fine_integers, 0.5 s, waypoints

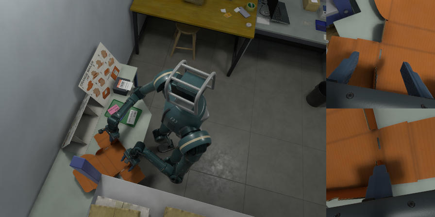R 498 -96 70, 27 24 -93, 35 -93 -14, 0. L 447 116 98, 53 17 -83, 31 -95 0, 76. Base. Camera 408 484 1671, -20 -39 -90, -94 34 5
49770,-9599,7006,-28648,-4895,-4641,0,44683,11622,9768,-28872,-4533,-8809,7569,0,0,0

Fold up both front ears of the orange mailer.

49653,-9753,6477,-28742,-4955,-4542,0,46321,12048,3271,-28875,-4534,-8787,7569,3,-4,2
